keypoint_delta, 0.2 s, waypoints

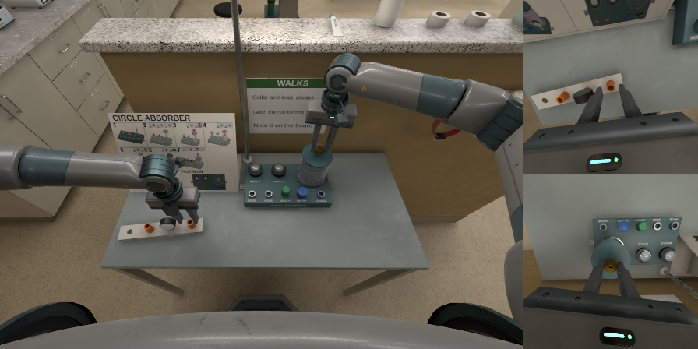R 190 548 486, 0 100 0, -99 0 17, 31. L -240 673 292, -1 100 0, 100 1 0, 39. Base. Head 0 55. Camera 749, 0 82 57, 100 0 0

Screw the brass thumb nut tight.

R501501500478500476518500525 L500500500 B500500500
